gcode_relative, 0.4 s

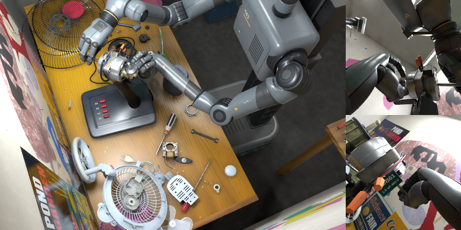R 710 -63 385, 58 33 -75, 54 54 65, 0, tips 16 43 121, 24 50 124, 6 49 121, -14 43 56. L 580 -5 370, 65 48 59, 65 6 -76, 0, tips 18 -36 107, 25 -56 109, 6 -44 75, -13 -40 67. Base. Camera 675 587 1384, -16 -35 -93, -94 33 4

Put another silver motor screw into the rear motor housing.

T1 G91 G1 X0.0 Y0.0 Z0.0 A0.0 B0.0 C0.0 S0.2
T2 G91 G1 X-2.0 Y12.5 Z4.2 A0.2 B-1.2 C-0.3 S0.0
T2 M100 (thumb) 0.1 -3.4 0.1
T2 M100 (index) -0.5 5.7 0.1
